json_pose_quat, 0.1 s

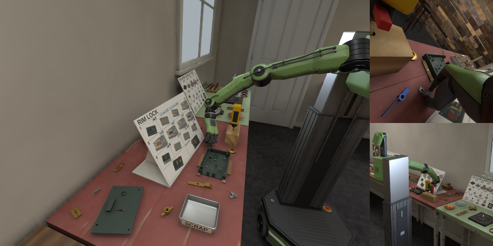R 77 -694 16, 9 -23 -97, 93 36 1, 10, tips 15 29 125, 15 65 126, 7 43 74, -10 40 66. Base. Camera 895 -710 550, -88 -13 -45, -16 99 3
{"arm": {"position": [0.077, -0.694, 0.016], "rotation": [0.103, 0.564, 0.817, -0.067], "gripper": 0.010, "thumb": [0.015, 0.029, 0.125], "index": [0.015, 0.065, 0.126], "middle": [0.007, 0.043, 0.074], "ring": [-0.010, 0.040, 0.066]}, "base": [0.000, 0.000, 0.000]}

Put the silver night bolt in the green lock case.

{"arm": {"rotation": [0.103, 0.563, 0.817, -0.067], "gripper": 0.009, "thumb": [0.015, 0.032, 0.125], "index": [0.016, 0.061, 0.126], "middle": [0.006, 0.044, 0.074]}, "base": [0.000, 0.000, -0.001]}
